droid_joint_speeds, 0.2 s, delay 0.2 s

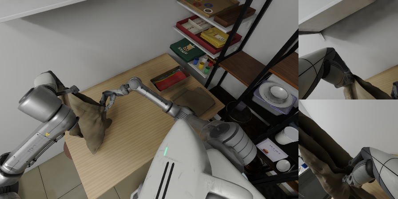R joints 30 21 -17 94 83 -66 22, 627 -20 316, -42 78 -46, 88 48 2, 0, tips 17 39 135, 28 51 135, 8 54 137, -11 51 131. L joints 60 41 -38 131 30 -101 75, 633 93 585, 34 -19 -92, -94 -1 -34, 0, tips 17 -39 135, 19 -55 135, 8 -52 136, -12 -51 132. Torso joints 939. Base. Camera 114 52 1087, 44 -35 -83, -60 -80 2

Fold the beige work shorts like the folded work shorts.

[-0.06, 0.18, 0.02, 0.30, -0.29, 0.03, 0.17, 1.00, 0.000, 0.000, 0.000, 0.000, 0.000, 0.000, 0.000, 0.000, 0.000, 0.000, 0.000, 0.000, 0.01, 0.00, -0.05, -0.03, -0.02, -0.03, -0.02, 1.00, 0.000, 0.000, 0.000, 0.000, 0.000, 0.000, 0.000, 0.000, 0.000, 0.000, 0.000, 0.000, 0.000, 0.000, 0.000, 0.00]
